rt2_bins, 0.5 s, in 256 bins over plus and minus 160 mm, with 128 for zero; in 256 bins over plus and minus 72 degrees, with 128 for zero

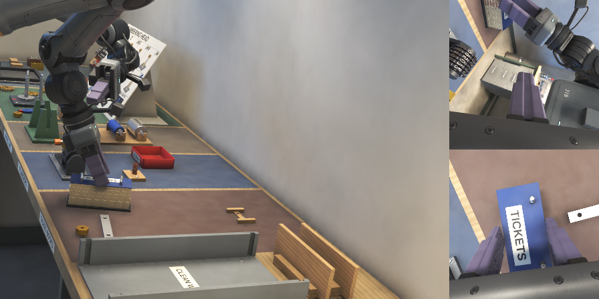R 393 -112 68, 43 -12 -90, -26 -97 0, 57. L 413 97 187, -54 -77 -34, -20 -28 94, 0. Base. Camera -3 -1486 577, 43 86 -28, 90 -40 15

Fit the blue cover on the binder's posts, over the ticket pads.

0 128 128 128 128 128 128 59 128 128 128 128 128 128 255 128 128 128
